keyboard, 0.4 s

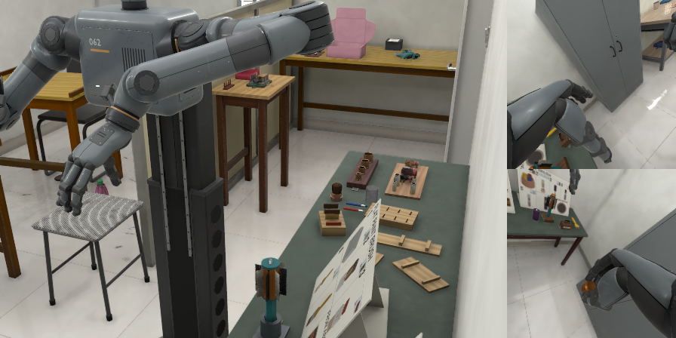R -607 497 1085, 2 100 2, 26 1 -97, 19, tips 17 28 124, 25 64 125, 6 64 124, -14 43 56. L -314 451 954, -13 99 10, 60 0 80, 96, tips 17 13 122, 29 -106 123, 6 -107 125, -18 -107 121. Base. Camera 885, -1 39 92, 100 1 0

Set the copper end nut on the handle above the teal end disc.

R> s1 q1 x15 L> d1 B -1 0 5.1
